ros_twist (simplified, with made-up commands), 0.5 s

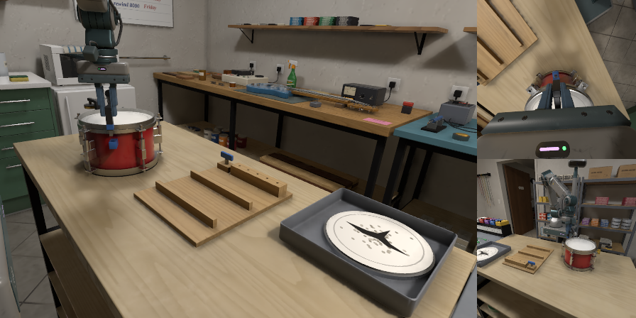R 421 289 194, 0 0 -100, -90 44 0, 15. Base. Camera 198 -491 381, 60 70 -37, 77 -63 6

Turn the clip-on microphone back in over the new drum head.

twist: {linear: {x: 0.003, y: -0.002, z: -0.048}, angular: {x: 0.00, y: 0.00, z: 0.00}}
gripper: {position: 0.000}
cmd_vel: {linear: {x: 0.000, y: 0.000}, angular: {z: 0.000}}
